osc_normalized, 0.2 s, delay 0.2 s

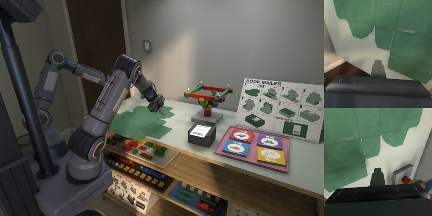R 618 -184 80, 46 -21 -86, 88 1 47, 0. L 612 214 80, 46 21 -87, -88 -1 -47, 0. Base. Camera -320 -838 579, 76 54 -37, 56 -82 -4

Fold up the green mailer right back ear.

[0.004, -0.007, -0.110, 0.000, 0.000, 0.000, 1.00, 0.010, 0.008, -0.109, 0.006, -0.003, -0.007, 0.99, 0.000, 0.000, 0.000]
